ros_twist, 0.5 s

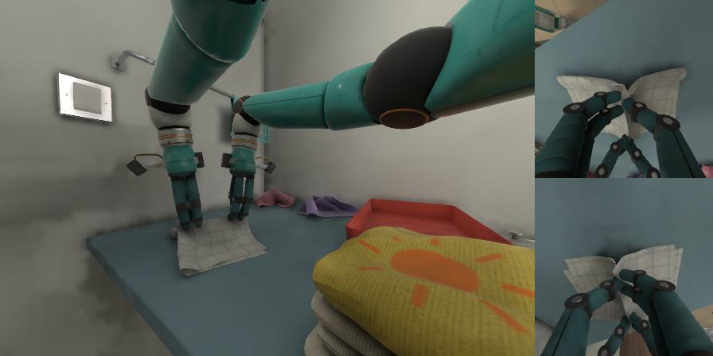R 599 46 54, -6 12 -99, -92 -40 1, 0, tips 0 -8 145, 12 2 146, -12 1 147. L 556 130 54, 5 -14 -99, 92 39 -1, 0, tips 0 7 146, 12 -11 146, -12 -7 147. Base. Head -3 3. Camera 194 -5 156, 100 -5 -5, -5 -100 0

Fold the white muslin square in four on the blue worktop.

right_twist: {linear: {x: -0.001, y: 0.001, z: 0.021}, angular: {x: 0.00, y: -0.02, z: 0.00}}
right_gripper: {position: 0.000}
right_thumb: {thumb_x: 0.000, thumb_y: 0.000, thumb_z: 0.000}
right_index: {index_x: 0.000, index_y: 0.000, index_z: 0.000}
right_middle: {middle_x: 0.000, middle_y: 0.000, middle_z: 0.000}
left_twist: {linear: {x: 0.000, y: 0.001, z: 0.020}, angular: {x: 0.00, y: 0.00, z: 0.00}}
left_gripper: {position: 0.000}
left_thumb: {thumb_x: 0.000, thumb_y: 0.000, thumb_z: 0.000}
left_index: {index_x: 0.000, index_y: 0.000, index_z: 0.000}
left_middle: {middle_x: 0.000, middle_y: 0.000, middle_z: 0.000}
cmd_vel: {linear: {x: 0.000, y: 0.000}, angular: {z: 0.000}}
head: {pan: 0.00, tilt: 0.00}
